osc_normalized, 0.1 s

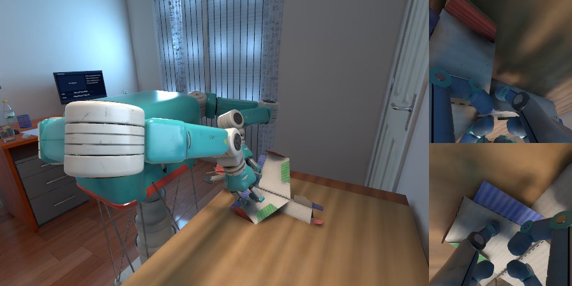R 420 0 845, 17 39 -91, 37 83 42, 16, tips 0 -10 128, 19 0 91, 0 19 91, -20 0 91. L 379 87 840, 40 -23 -89, 28 95 -12, 7, tips 0 0 123, 18 0 91, 0 -20 91, -19 0 91. Base. Camera 615 -522 1220, -48 81 -34, 87 50 -3

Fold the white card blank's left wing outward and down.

[0.010, -0.005, 0.037, 0.000, 0.000, 0.000, 0.62, 0.000, 0.000, 0.000, 0.000, 0.000, 0.000, 0.000, 0.000, 0.000, 0.000, 0.000, 0.000, -0.001, -0.004, -0.003, -0.002, 0.006, 0.003, 0.90, 0.000, 0.000, 0.000, 0.000, 0.000, 0.000, 0.000, 0.000, 0.000, 0.000, 0.000, 0.007, 0.000, 0.000, 0.000]
